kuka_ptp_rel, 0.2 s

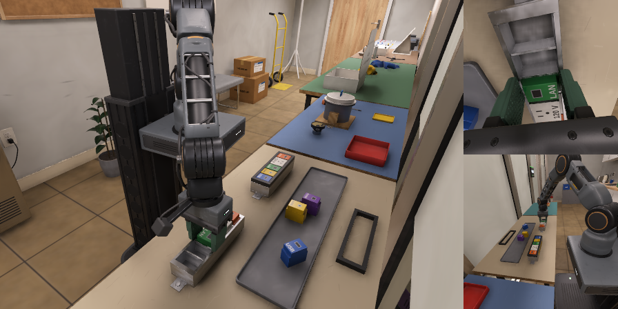R joints 55 42 94 1 44 41, 348 -405 52, 1 0 -100, -99 11 -1, 48. Torso joints 481. Base. Camera 567 -760 481, -37 79 -49, 90 44 2

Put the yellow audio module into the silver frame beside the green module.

PTP_REL {A1 -0.06, A2 -1.15, A3 0.09, A4 -0.01, A5 1.05, A6 0.08}
GRIP(53.8)
